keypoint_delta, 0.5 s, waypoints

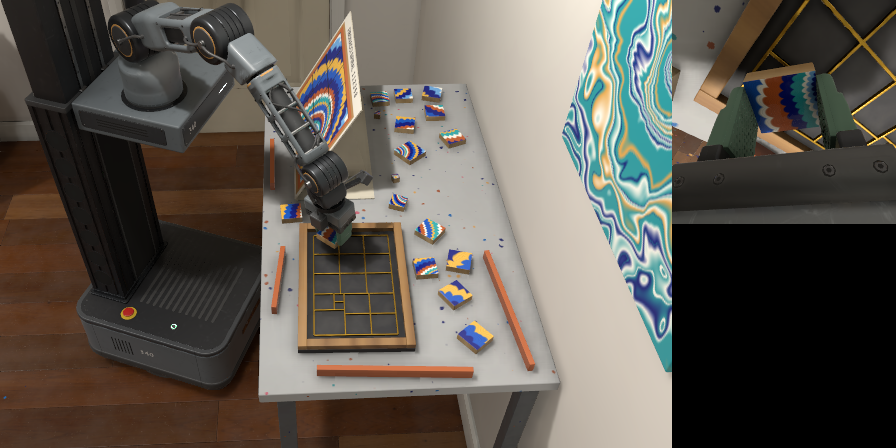R 9 1122 1081, 10 99 13, 78 0 -63, 50. Base. Camera 2007, 1 71 70, 100 -1 0

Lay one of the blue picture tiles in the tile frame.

R480506416562500493468500452
